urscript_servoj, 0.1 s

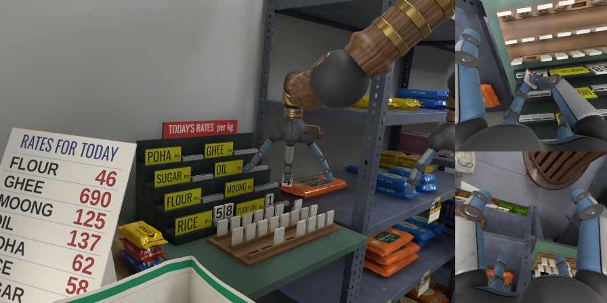R joints 25 45 -104 113 43 -97 1, 399 79 181, 0 0 -100, 0 100 0, 195, tips 0 -110 179, 109 0 179, 0 109 179, -109 0 179. L joints 68 43 -83 87 43 -92 -8, 644 433 148, 0 -1 -100, -92 38 0, 3, tips 0 11 180, 127 0 171, 0 -12 180, -130 0 170. Torso joints 592. Base. Camera -397 847 436, 96 -20 -20, -19 -98 7
servoj([0.4432, 0.7786, -1.8228, 1.9788, 0.7533, -1.6938, 0.0180]) # right
rq_move(0) # right
set_thumb([0.000, -0.110, 0.179]) # right
set_index([0.109, 0.000, 0.179]) # right
set_middle([0.000, 0.109, 0.179]) # right
set_ring([-0.109, 0.000, 0.179]) # right
servoj([1.1914, 0.7512, -1.4549, 1.5207, 0.7497, -1.6094, -0.1341]) # left
rq_move(252) # left
set_thumb([0.000, 0.011, 0.180]) # left
set_index([0.127, 0.000, 0.171]) # left
set_middle([0.000, -0.012, 0.180]) # left
set_ring([-0.130, 0.000, 0.170]) # left
set_torso([0.592])
set_base([0.000, 0.000, 0.0000])

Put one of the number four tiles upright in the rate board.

servoj([1.1545, 0.6950, -1.3701, 1.4795, 0.6768, -1.6247, 0.1841]) # left
rq_move(255) # left
set_thumb([0.000, 0.005, 0.176]) # left
set_index([0.127, 0.000, 0.172]) # left
set_middle([0.000, -0.004, 0.175]) # left
set_ring([-0.135, 0.000, 0.167]) # left
